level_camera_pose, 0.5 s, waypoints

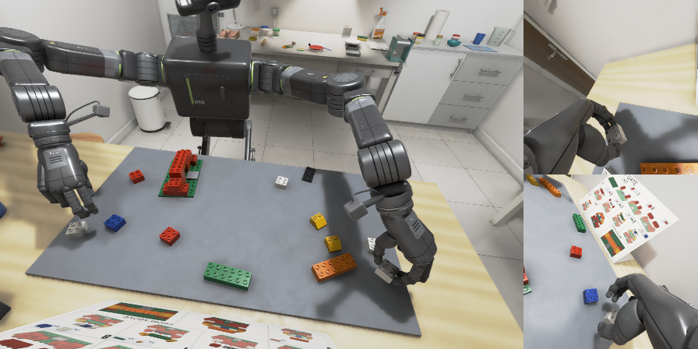R -372 445 371, 0 100 0, 45 0 -89, 44, tips 15 17 124, 24 76 125, 6 76 125, -10 40 66, -22 39 60. L 279 452 232, 0 100 0, -66 0 75, 27, tips 14 -25 124, 24 -68 125, 6 -67 125, -10 -43 56, -22 -42 51. Base. Camera 525, 4 68 74, 100 -5 0
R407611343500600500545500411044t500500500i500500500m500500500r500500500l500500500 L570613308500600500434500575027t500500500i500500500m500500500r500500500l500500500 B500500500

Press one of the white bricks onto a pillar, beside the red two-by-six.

R398617333500600500521500402044t500499499m500502499 L570613308500600500435500576011t500491498i500504499m501506498r499500500l501501501
